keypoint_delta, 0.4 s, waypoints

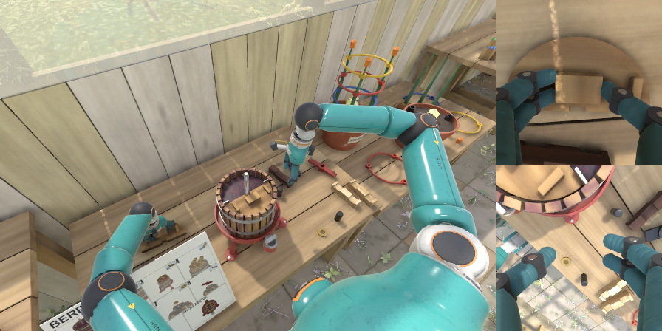R 129 605 489, -8 100 2, 8 -1 100, 48, tips 0 -33 145, 12 32 146, -12 33 146. L -357 869 407, -9 98 19, 90 0 44, 42, tips 0 29 145, 12 -30 146, -12 -30 145. Base. Camera 905, -1 75 66, 100 1 0

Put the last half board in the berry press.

R568541540529498487454498482t500499500i500500500m500500500 L501496498484499497511499510t500474491i500521495m500520496 B500500500
